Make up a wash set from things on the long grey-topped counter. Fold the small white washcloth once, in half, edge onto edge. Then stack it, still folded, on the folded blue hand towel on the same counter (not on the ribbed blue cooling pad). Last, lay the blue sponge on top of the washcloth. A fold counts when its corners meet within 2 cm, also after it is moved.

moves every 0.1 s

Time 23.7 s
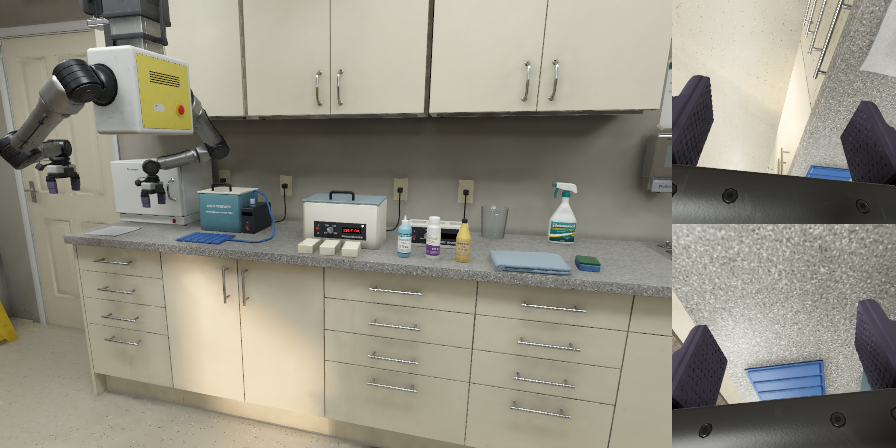C513 R280590721500600500527500596094e350520755 L209566670500600500527500596094e229520591

hold
R500500498500499500500
R500502493500495500500
R501505483499487499500
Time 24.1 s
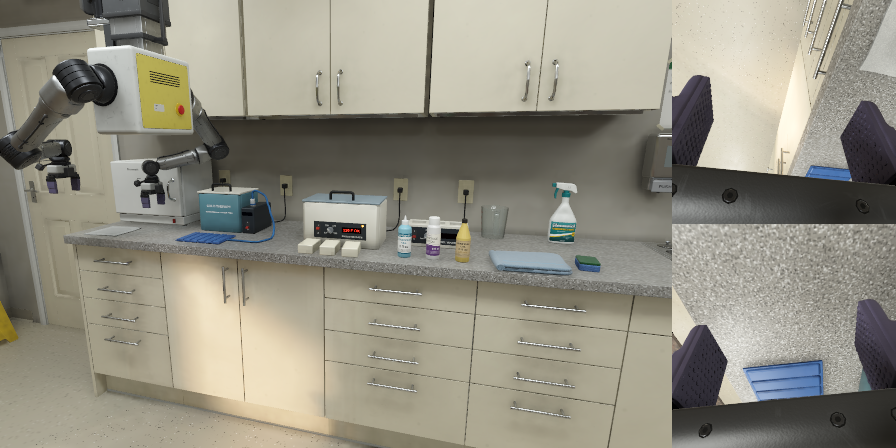C513 R280590719500600500522500597094e350520755 L209566670500600500527500596094e229520591

R502508471499478499500e489510495
R503509461499471499500e484513493
R504508454499465499500e480515491
R505507450498460499500e477516489
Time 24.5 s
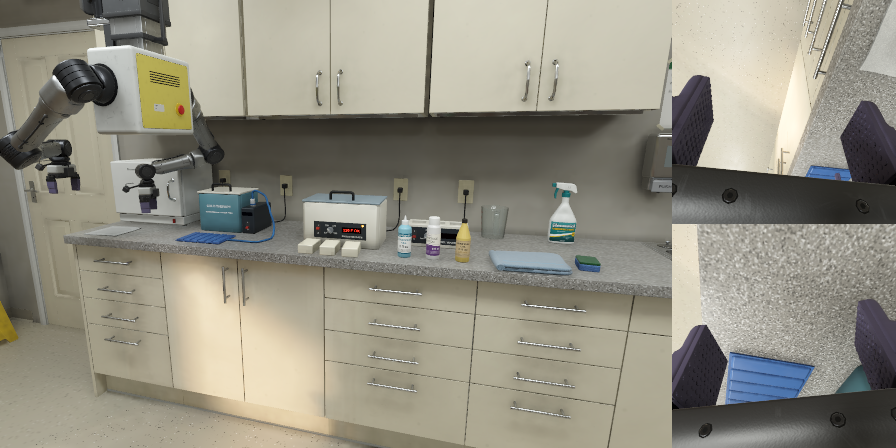C513 R281593705502600499485501599094e344526752 L209566670500600500527500596094e229520591

R506506449499457500500e475516489
R507504452499456501500e474514489
R508501456499458501500e475512489
R507499464500463501500e477509490
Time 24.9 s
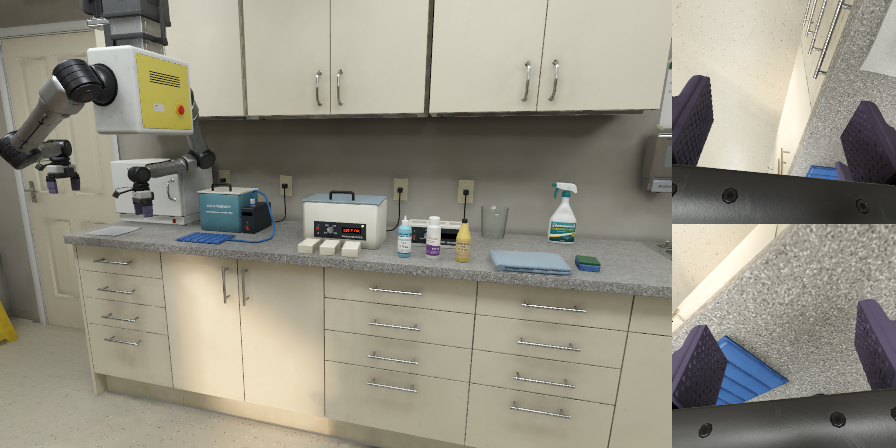C513 R285595683502600499425502566094e334532748 L209566670500600500527500596094e229520591

R507499471500470502500e480507492
R505499480500478501500e486504495
R504500489500487501500e492502497
R501500496500495500500
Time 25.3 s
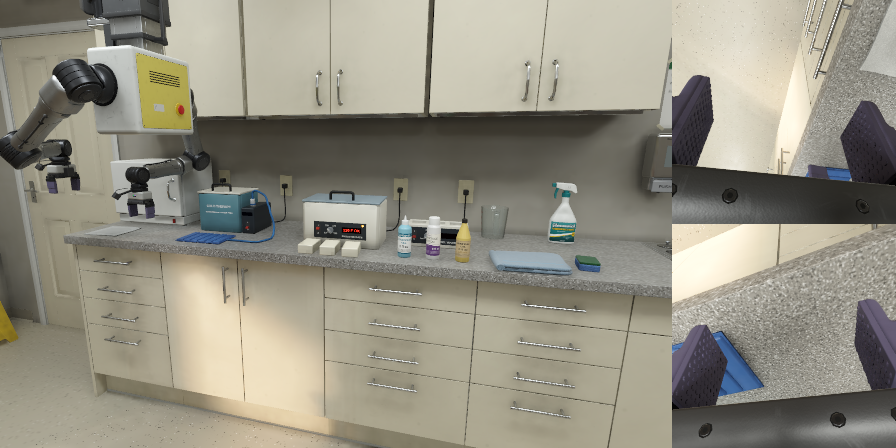C513 R287595675500600500409500542094e327534745 L209566670500600500527500596094e229520591

R500500499500499500500
hold
R500500500
hold
L501503497500502500500
L503509490500506501500
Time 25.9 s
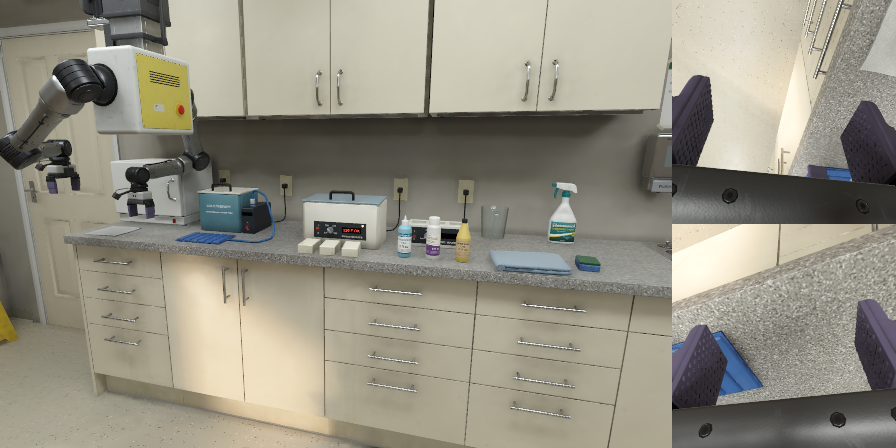C513 R286595675500600500409500542094e327534745 L209566670500600500528500596094e229520591

L507518480499512501500e504513480
L513526469499518501500e507520469
L520532459499524501500e511524459
L526536450498529502500e515525450
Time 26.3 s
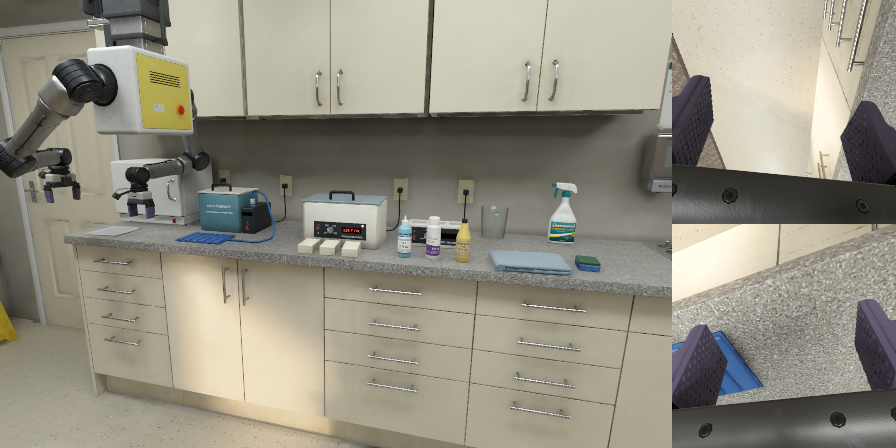C513 R286595675500600500409500542094e327534745 L215576658498600499551502586094e232527578

L534537444498533501500e519525444
L543535440498535500500e523523439
L549531437498537500500e527519437
L553524439499537499500e530513438
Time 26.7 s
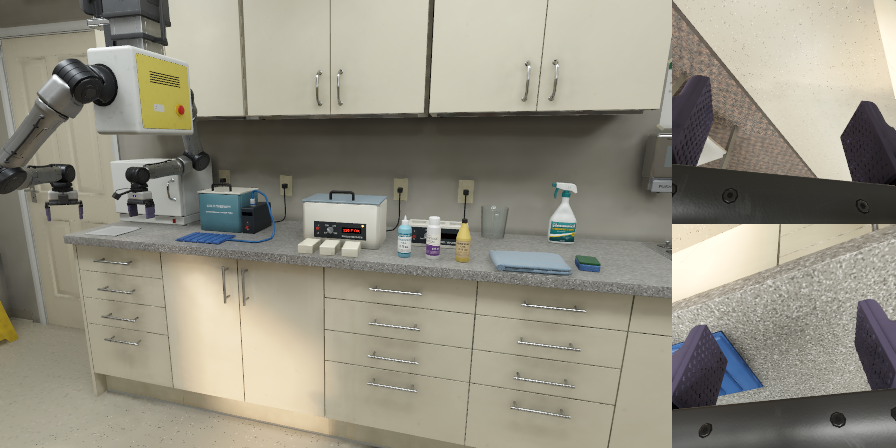C513 R286595675500600500409500542094e327534745 L232591633496600498586505550094e241537553

L555517443499536498500e530507442
L553510448499533498500e528502448
L547504456500529497500e525499455
L538499466501523497500e521497464
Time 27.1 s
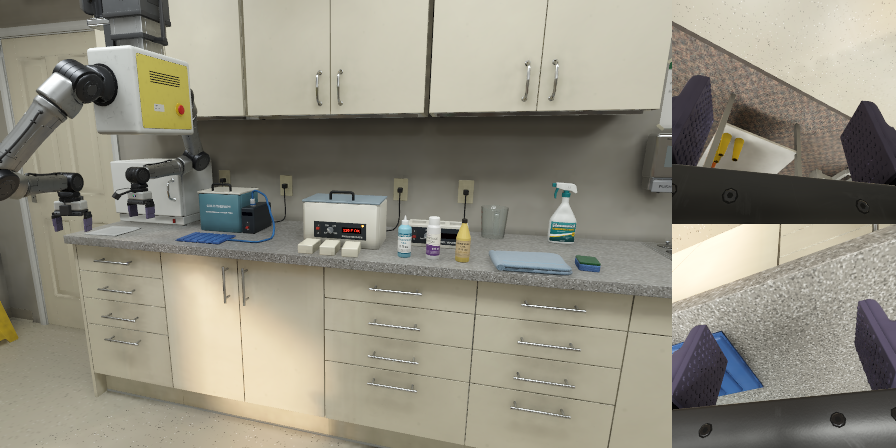C513 R287595675500600500409500542094e327534745 L251595613497600499600503509094e253538531

L528498476500517498500e515496475
L517498486500510499500e509497486
L506499495
hold
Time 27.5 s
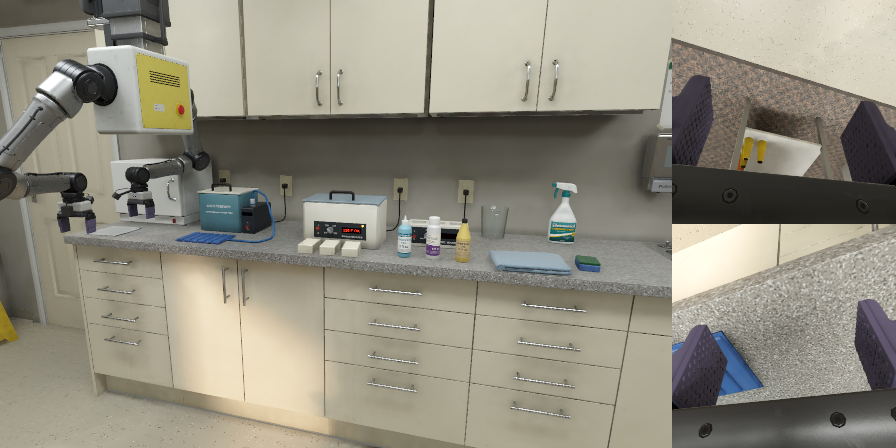C513 R287595675500600500409500542094e327534745 L262595604500600500599500487094e258537523

L500500500
hold
hold
B501500497
B504500491
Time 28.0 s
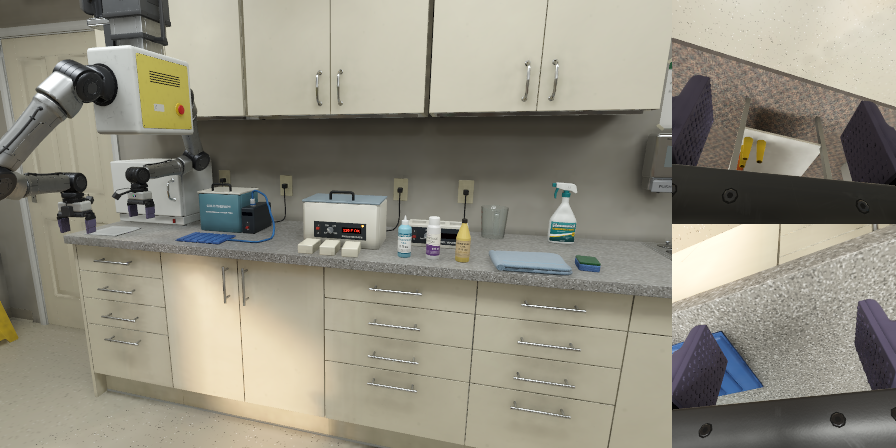C513 R287595675500600500409500542094e327534745 L262595604500600500599500487094e257537523

B508500484
B511500477
B514500470
B518501464
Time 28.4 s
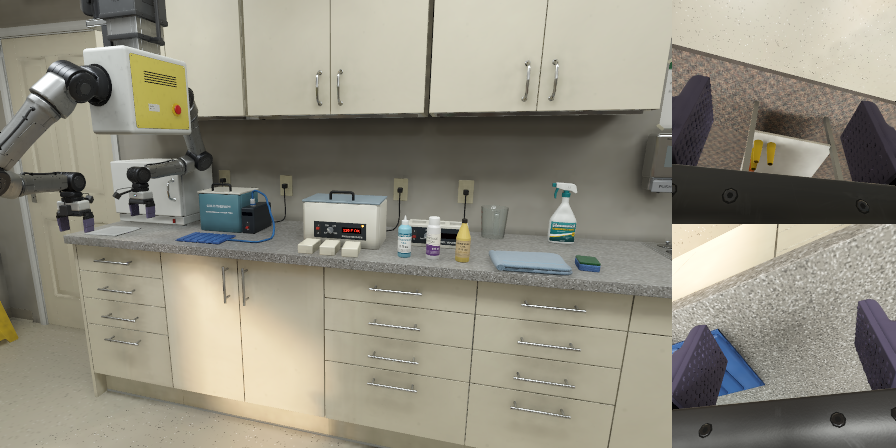C513 R286595679500600500412500548094e331534746 L257595610500600500598500481094e247537529

B522502457
B526502451
B529503445
B532506440
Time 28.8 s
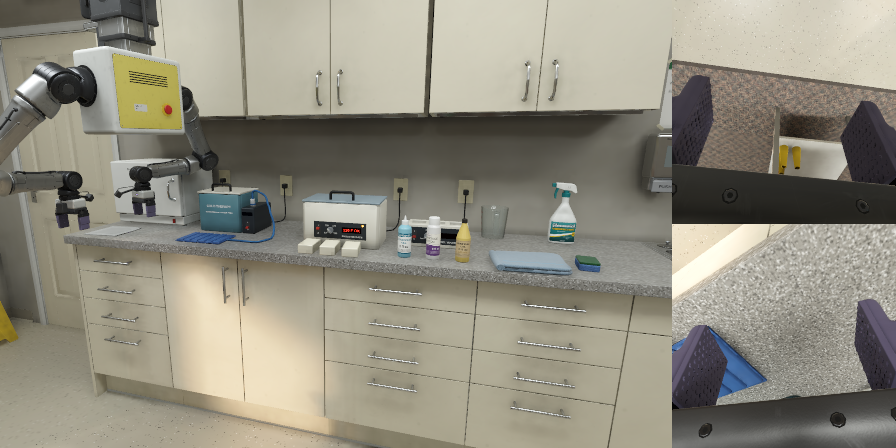C513 R285595687500600500420500560094e338534747 L246595622500600500595500468094e225537544

B535508435
B539509431
B542512427
B544517423
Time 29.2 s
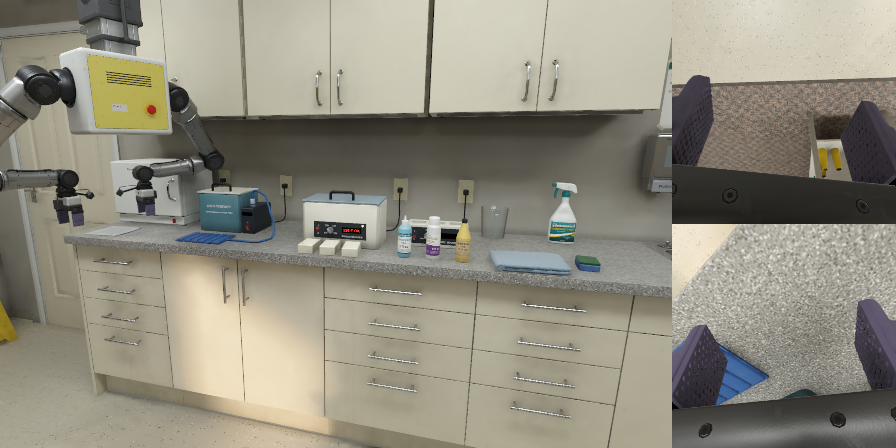C513 R282595695500600500431500573094e346534744 L233595638500600500588500452094e195537568

B546520419
B547523417
B547527415
B546531414
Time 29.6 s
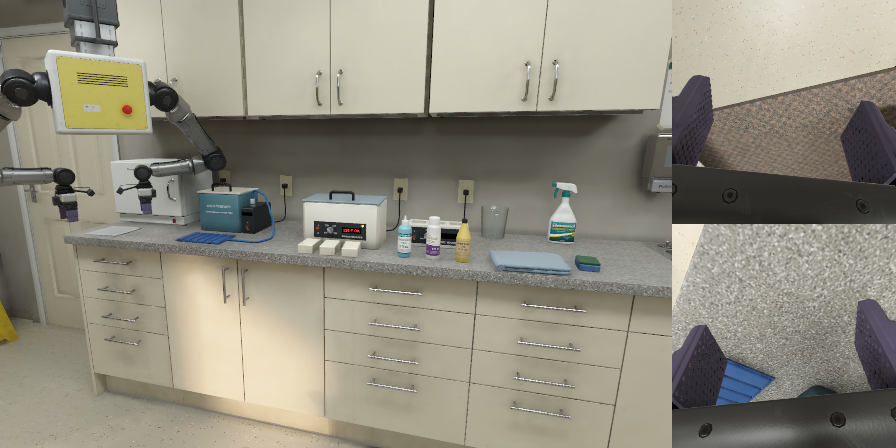C513 R278595704500600500454500589094e352534735 L215595663500600500571500430094e162537601

B545534413
B543537413
B540540412
B537542413
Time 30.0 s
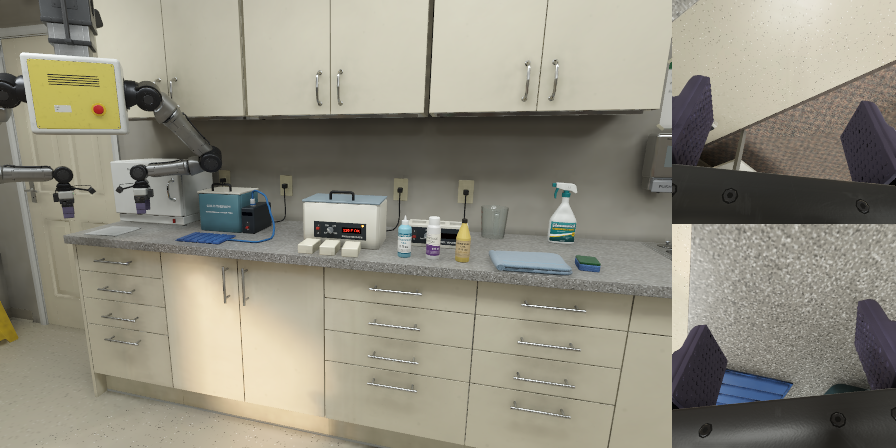C513 R272595709500600500478500597094e352534719 L201595684500600500551500414094e134537638

B534542415
B530543418
B525543419
B521542423
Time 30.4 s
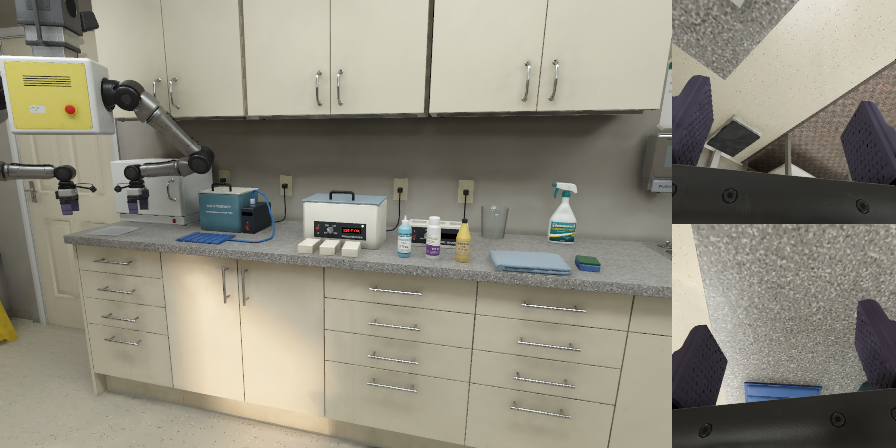C513 R266595708500600500502500600094e347534700 L191595702500600500529500404094e116537673

B518540426
B514537431
B511534435
B509532440
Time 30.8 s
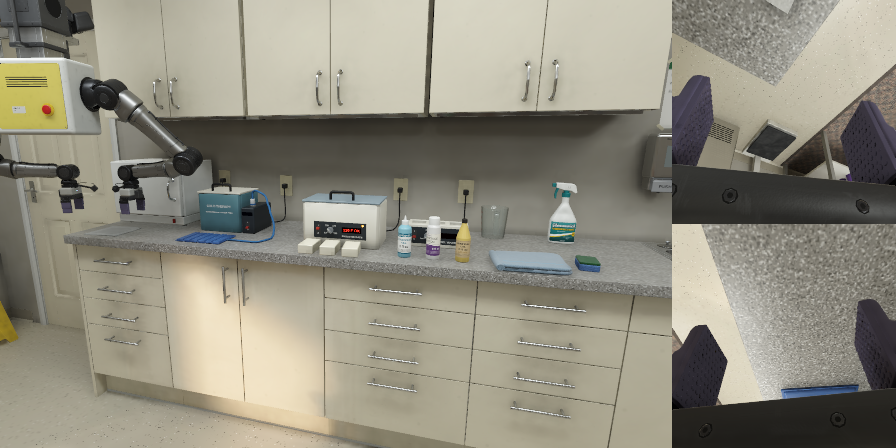C513 R262595705500600500522500597094e338534680 L187595714500600500509500400094e107537701

B506529445
B504525451
B503521457
B502517464
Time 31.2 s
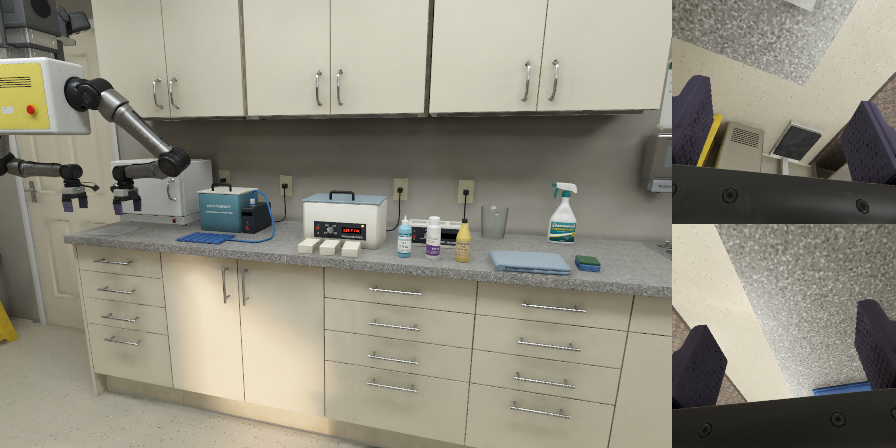C513 R258595701500600500537500593094e330534665 L186595721500600500494500400094e105537720

B501514471
B500511477
B500507484
B500504491
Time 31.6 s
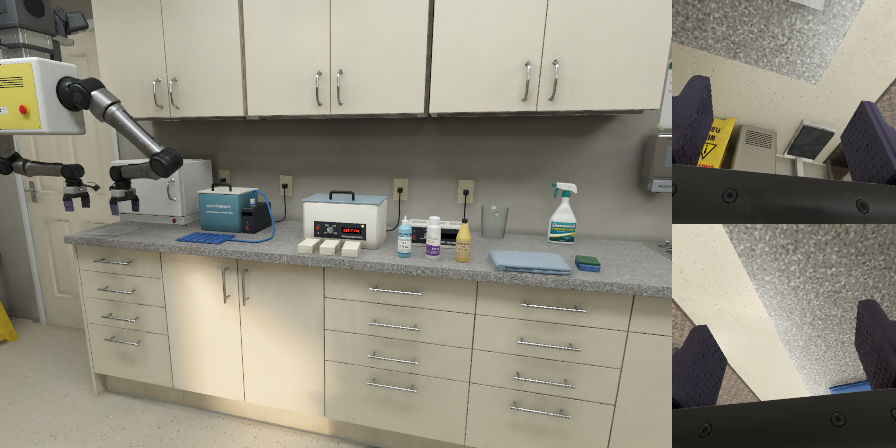C513 R257595698500600500543500590094e326534657 L186595724500600500487500401094e105537728

hold
hold
hold
hold
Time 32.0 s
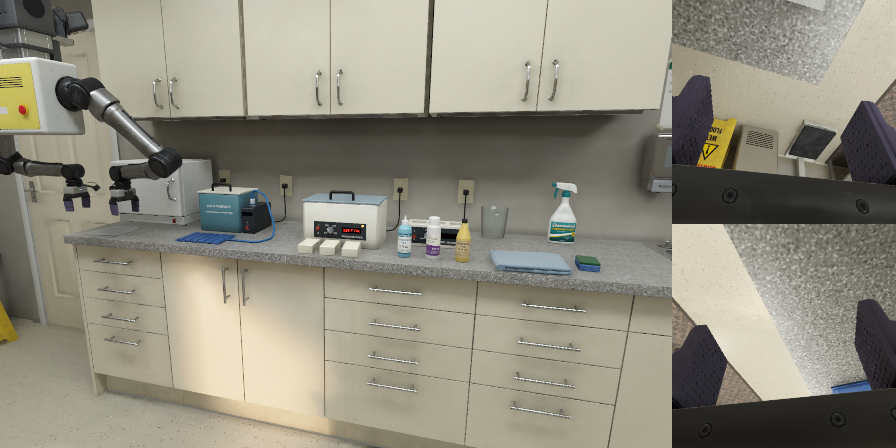C513 R257595698500600500544500590094e326534657 L186595724500600500486500401094e105537729

hold
R493508512500498500492 L507508505500501500492
R486517524500495500482 L514517511500503500482
R481524534500493500500 L519524516500504500500
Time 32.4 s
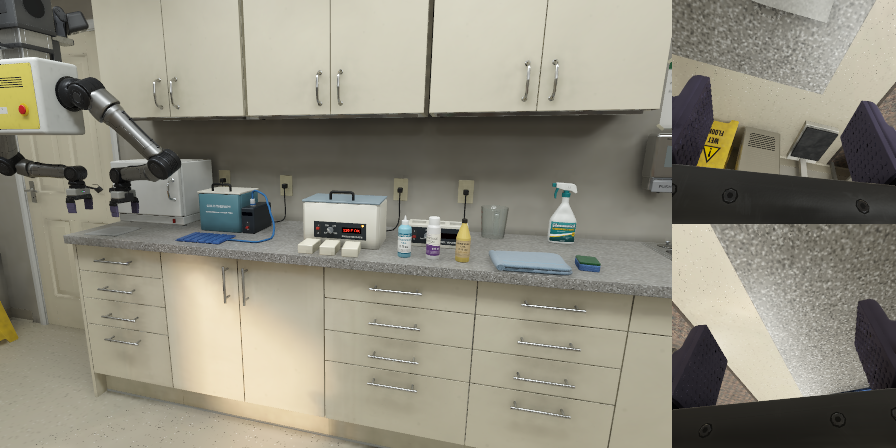C513 R254598703500600500541500591094e322536661 L189598726500600500484500401094e108539730

R480526537500492500472 L520527516500504500472
R478528538500492500500 L522528516500504500500
R479527538500492500480 L522527516500504500484
R482525533500493500500 L518525514500503500500
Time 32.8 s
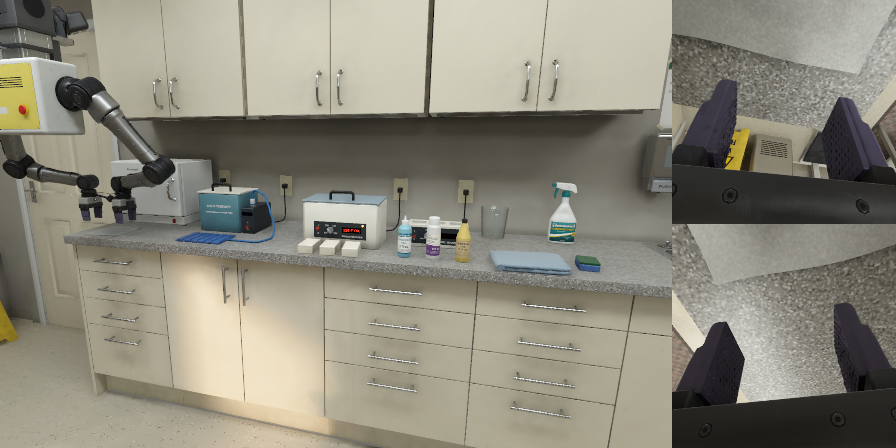C513 R245610718500600500530500595062e310543674 L198610733500600500479500402060e119542731

R486522525501495500496 L514522511500502500500
R490521516501497500500 L509521507500502500500
R494521509500498500500 L506521504
R498522504 L502522502
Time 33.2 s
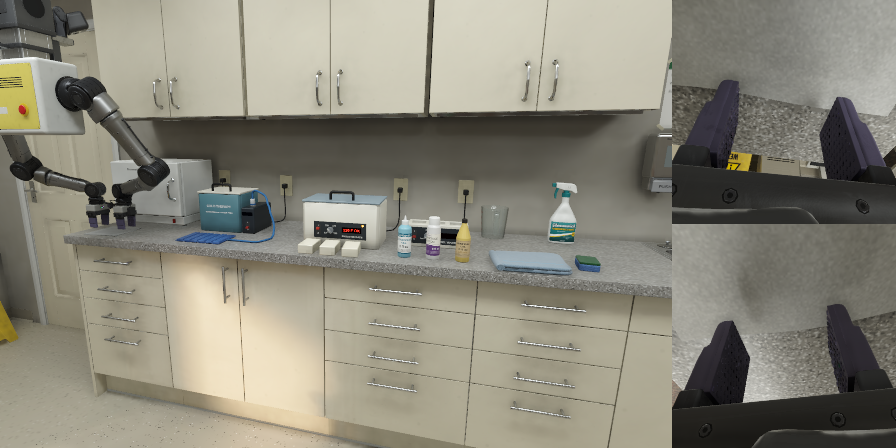C513 R241619727500600500524500597058e302546680 L202619736499600499476499403060e126545731

R499521501 L501521500500500499497
R500513500 L500513499
L500506499500500500500
R501506499
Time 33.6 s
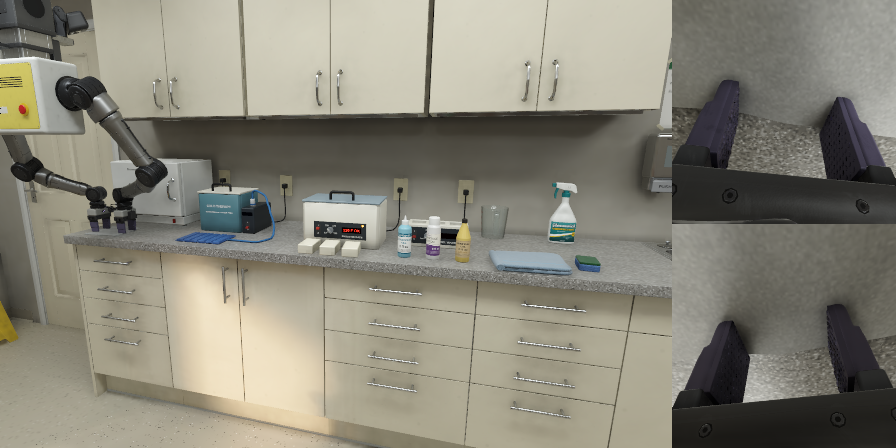C513 R240623727500600500524500597058e300546680 L203623737501600500476500403058e127546730

hold
L498506498
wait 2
R501506499500500499490 L498506498500500501490
R501506499500500499490 L498506498500500501490
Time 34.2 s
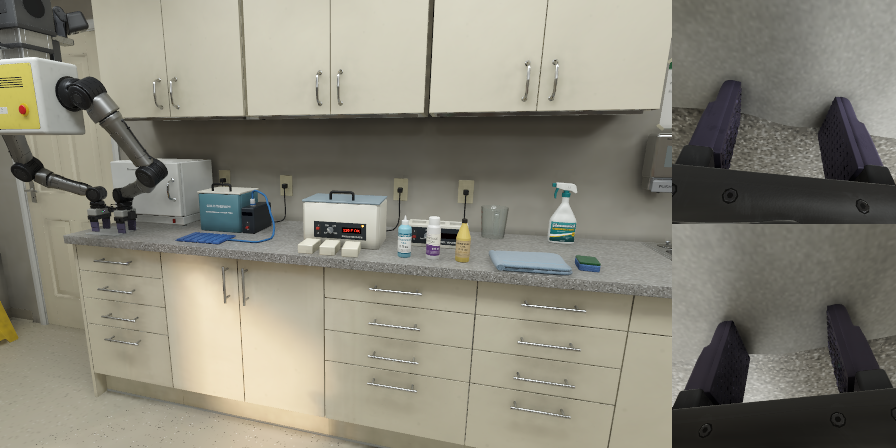C513 R240623727500600500524500597058e300546680 L203623737501600500476500403057e127546730

R501506499500500500490 L498506498500500501490
L498506498500500501490
R501506498500500499490 L498506498500500501490
R501506497500500499490 L498506498500500501490
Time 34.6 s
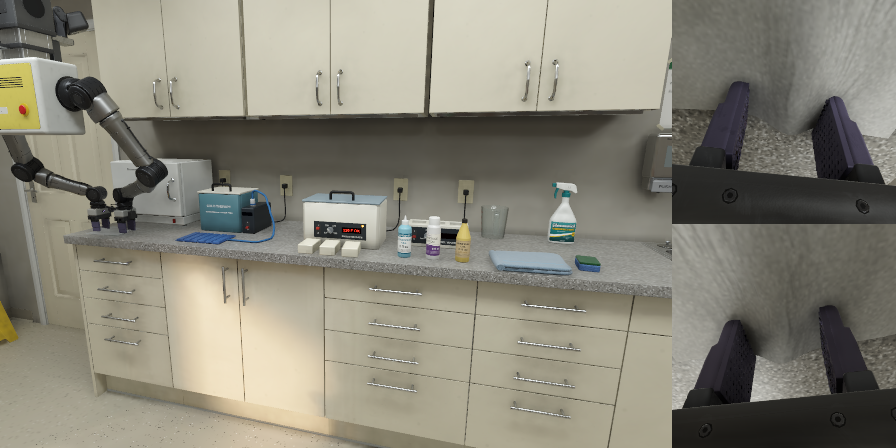C513 R240623728500600500524500597048e300546680 L203623737501600500476500403047e127546730

R501506497500500499490 L498506498500500501490
R501506497500500500490 L497506498500500501490
R501506497500500500490 L497506498500500501490
R501506497499501499490 L497506498500500501490
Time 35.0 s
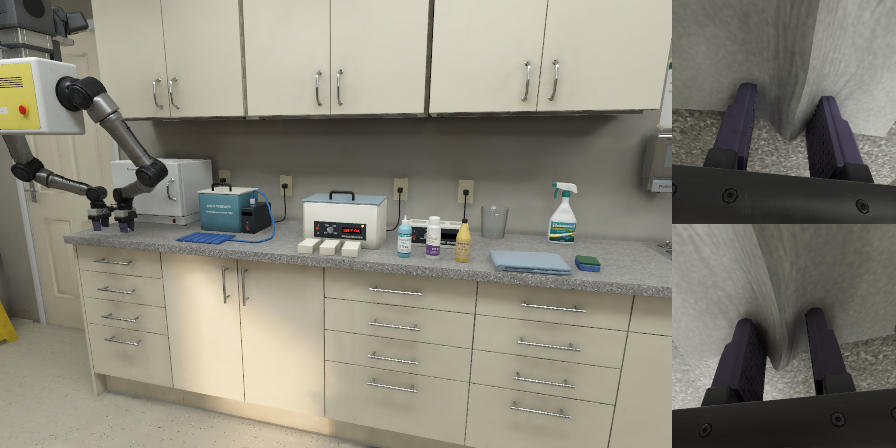C513 R240623728499600501524500597032e300546680 L203623737501600500476500403038e127546730

R501506497499501499490 L497506498500500501490
R501506497500500499490 L497506498500500501490
R501506497500500499490 L497506497500500501490
R501506497500500499490 L497506497500500501490
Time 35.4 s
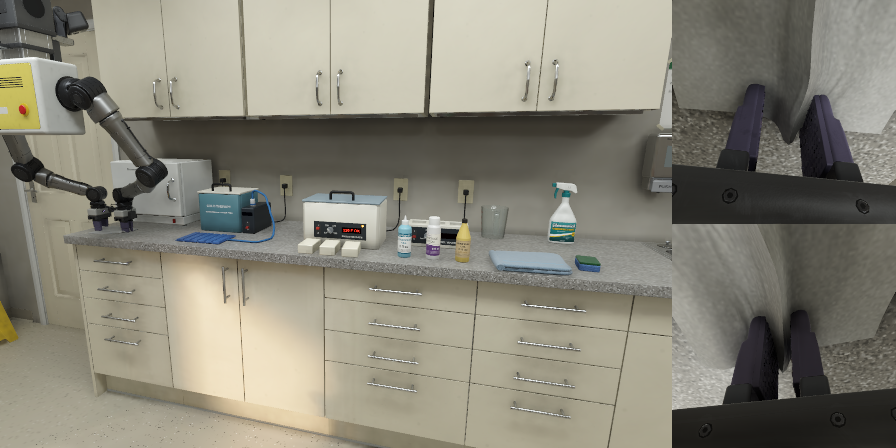C513 R240623728500600500524500597011e300547680 L203623737501600500475500403026e127546730

R501506497500500500493 L497506497500500501490
R501506497499500500495 L497506498500500501490
L497506498500500501490
L497506498500499501490
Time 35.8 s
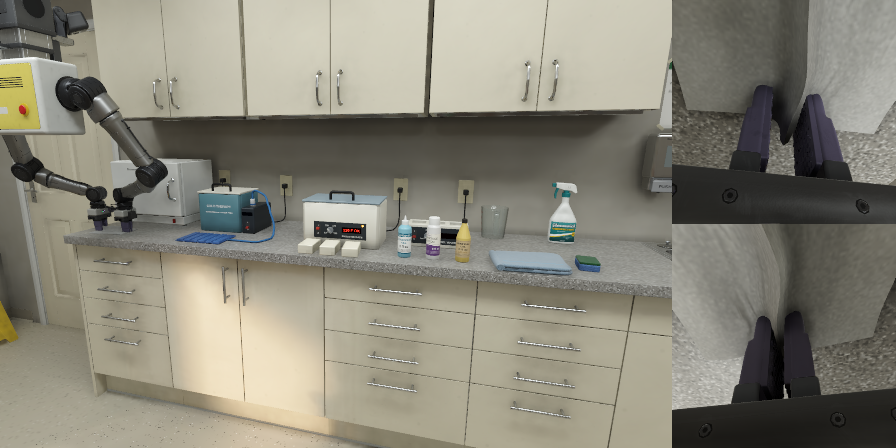C513 R240623728499600500524500597006e300546680 L203623737501600500475500403015e127546730

L497506498500499501490
R501506497500500499490 L498506498500500501494
L498506498500500501495
L498506498500500501495
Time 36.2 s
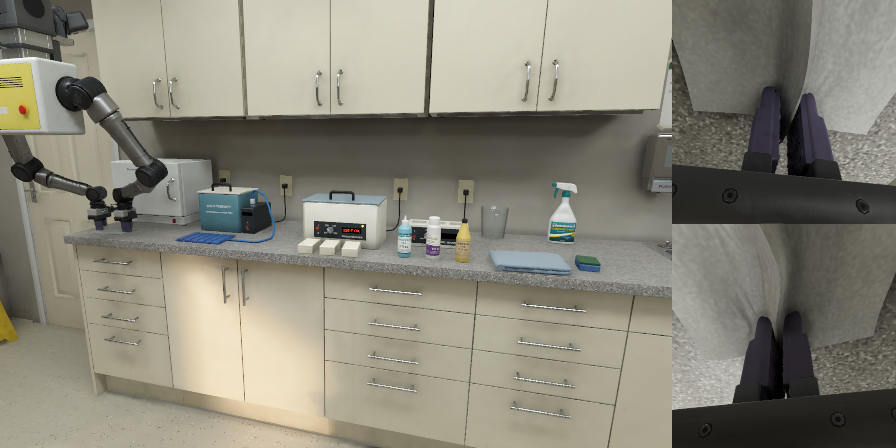C513 R240623728500600501524500597005e300547680 L203623737501600500476500403007e127546730

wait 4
L498506499500500501490
hold
hold
hold
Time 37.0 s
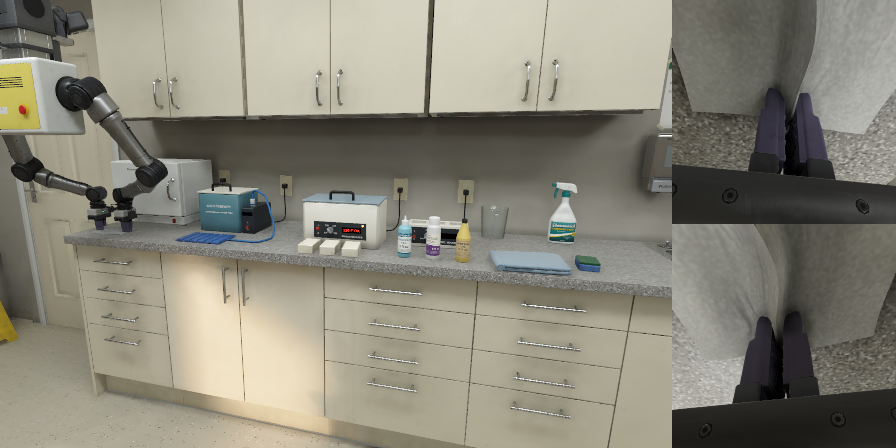C513 R240623728500600501524499597005e300547680 L203623736501600500475500403005e127546730

R501500497 L498500499
R501490497 L498490499
R500479498 L498479499
R500472499 L499472500
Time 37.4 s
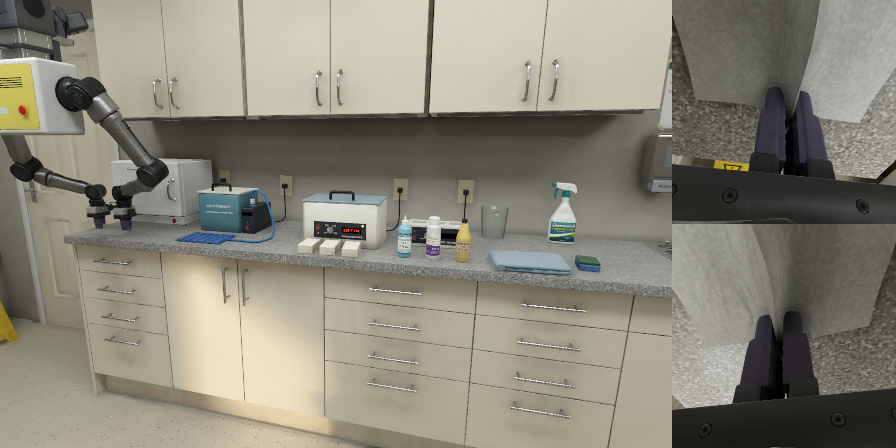C513 R240619727500600500524500597005e302546680 L202619736500600500475500403005e126545731

R500471496500501500500 L499470498
R498471490 L498471492
R496472486500501500500 L496473487500501500500
R496475485499502500500 L495476486500502500500
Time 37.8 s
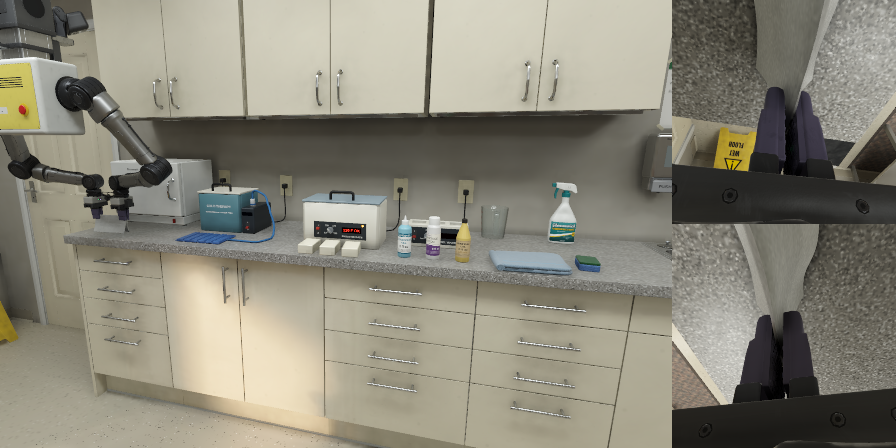C513 R240608724500600501525499597005e306544678 L202608734500600500475500403005e122543733

R497483488 L497483489
R499493494 L498492495
hold
hold
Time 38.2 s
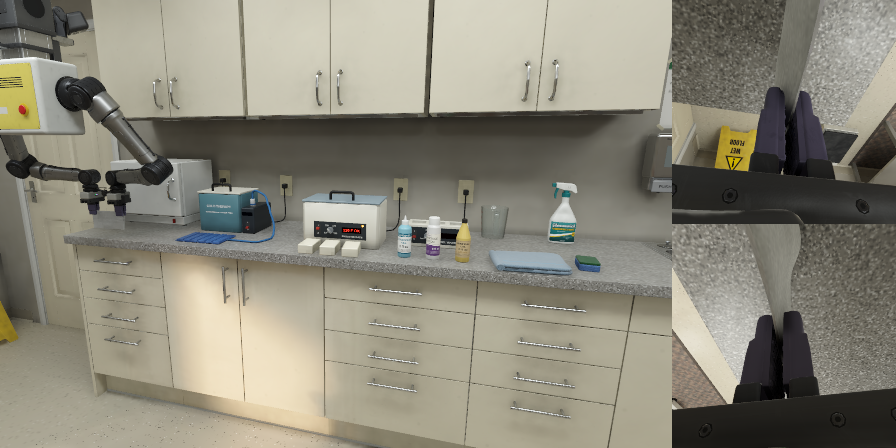C513 R239602720500600500526500597005e307543677 L200602731500600500474500403005e120542733

hold
hold
hold
hold
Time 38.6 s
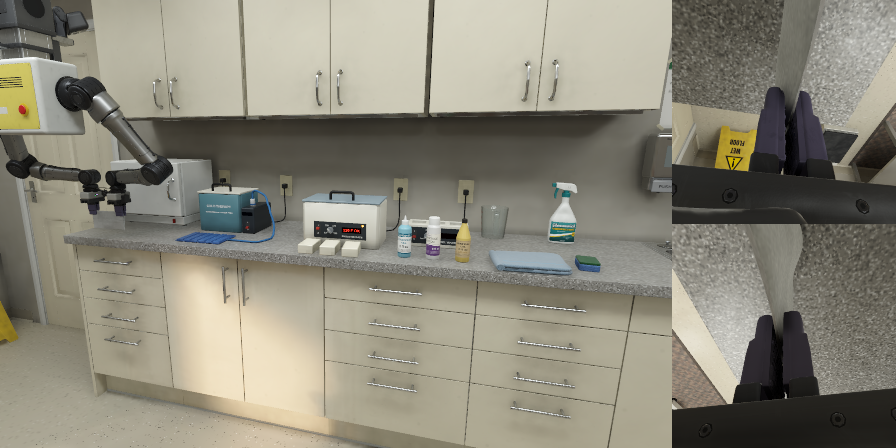C513 R239602720500600500526500597005e307543677 L201602731500600500474500403005e120542733

hold
hold
hold
hold
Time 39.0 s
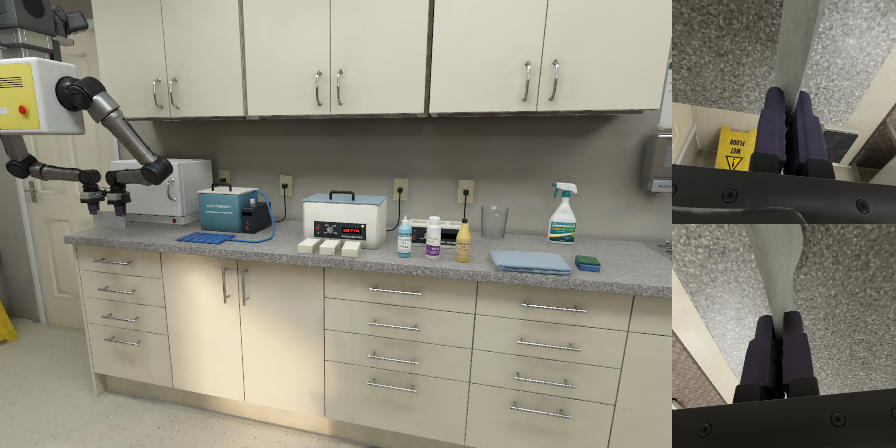C513 R239602720500600500526500597005e307543677 L201602731500600500474500403005e120542733

hold
hold
hold
hold
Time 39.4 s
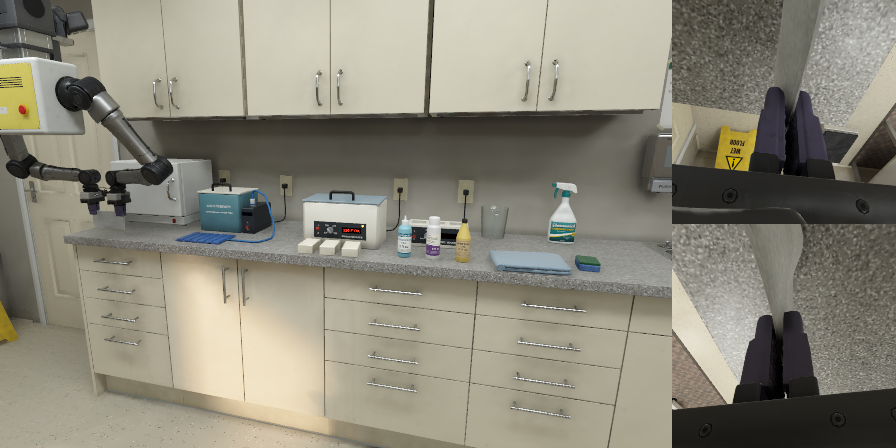C513 R239602720500600500526500597005e307543677 L201602731500600500474500403005e120542733

hold
hold
hold
hold
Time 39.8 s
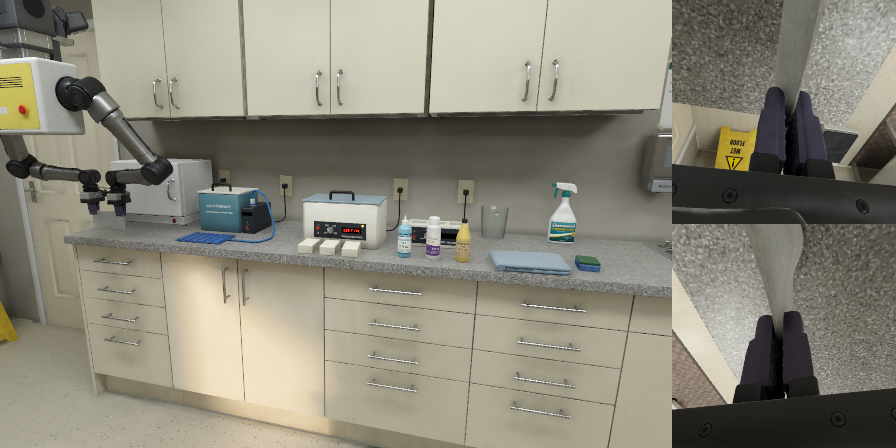C513 R239602720500600500526500597005e307543677 L201602731500600500474500403005e120542733

hold
R496505485503501499500 L496505486502501499500e497502496
R492510471507502498500e500506482 L493511473506501499500
R491516467512501497500 L491516468511501497500
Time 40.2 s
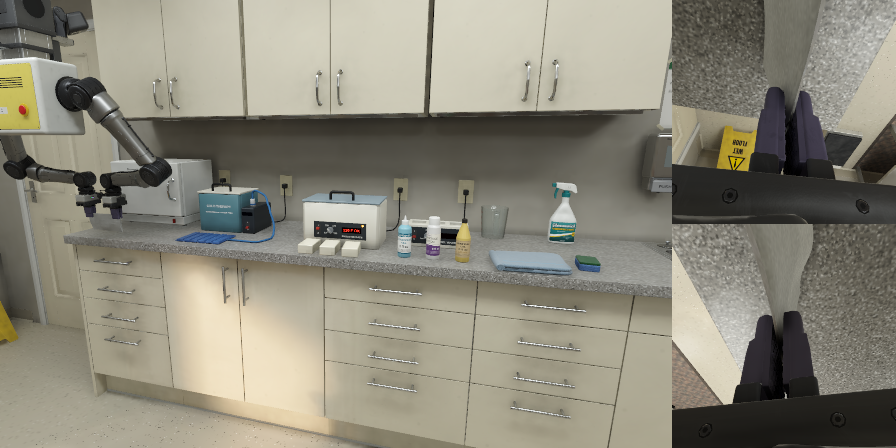C513 R237605713502600506527493596005e307545674 L199605723501600506473506404005e119543730

R493517476516500496500 L493517476516501495500
R495517482518500495500 L494517483519500495500
R495517482519501494500 L494517483520500495500
R496516482520501494500 L496516482520500494500
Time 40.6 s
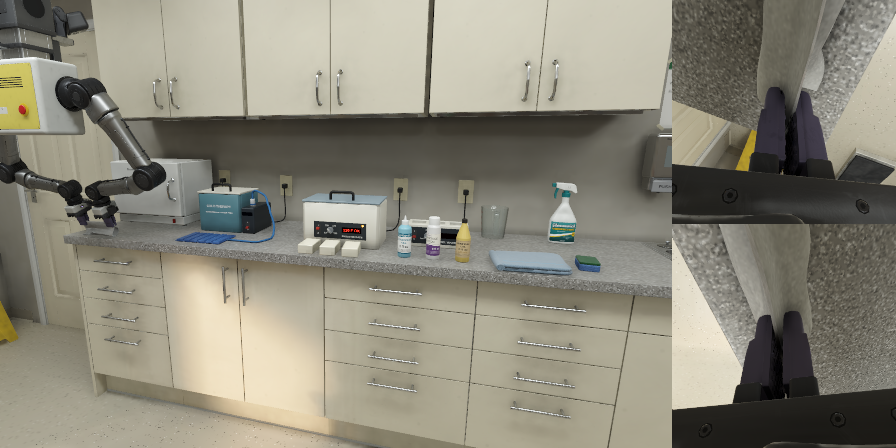C513 R234612705510594531526467591005e305548664 L196612715509594532474533409005e115547720

R495515484520500495500 L496515483519500494500
R495515485520500495500 L495514485519500495500
R496514485520500494500 L495514486520500495500
R496513486519500494500 L496513487520500494500
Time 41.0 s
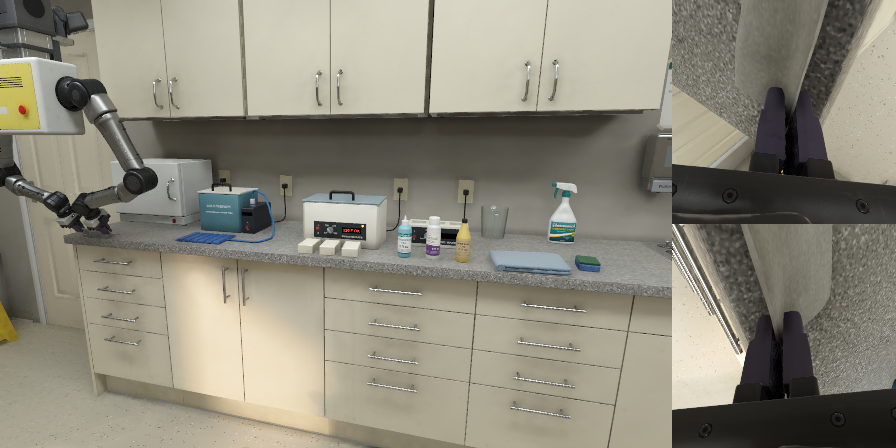C513 R232618698516581556522441578005e300552654 L194618709516581556478558422005e115551710

R497512487519500494500 L497512487520500494500e507508480
R497511489517500495500 L497510489517500495500
R498508492514499496540 L497508491514500496540
R499505496509500498540 L498505495508500498540
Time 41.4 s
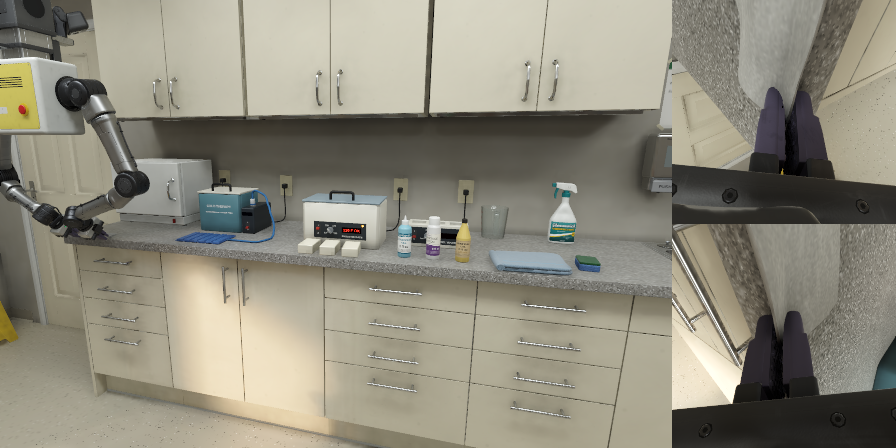C513 R231622694520567572518425564005e294555648 L193622705521567572482575436005e118554702

R500501499504500499540 L500502499503500500540
R500500501501500500540 L500500502501500500540
R500500500499500500540 L501500501500500500538
R500500500499500500533e501500504
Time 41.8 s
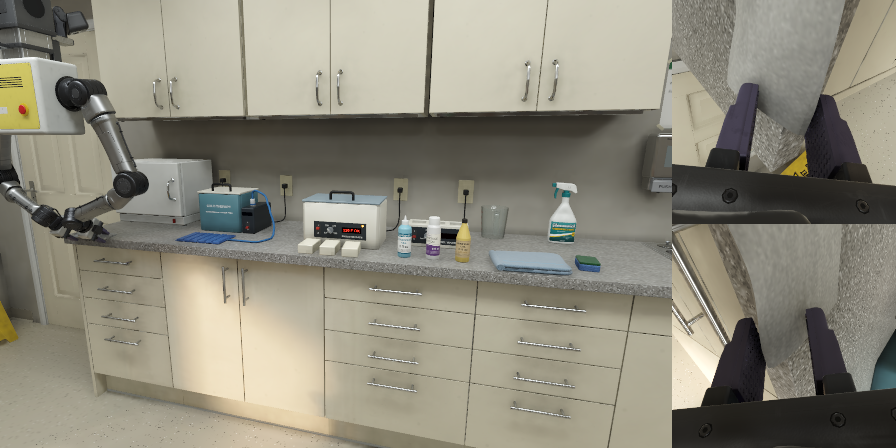C513 R231623694521564574518423562032e293555648 L193623704521564574482577438036e118554701

R500500500
hold
hold
hold
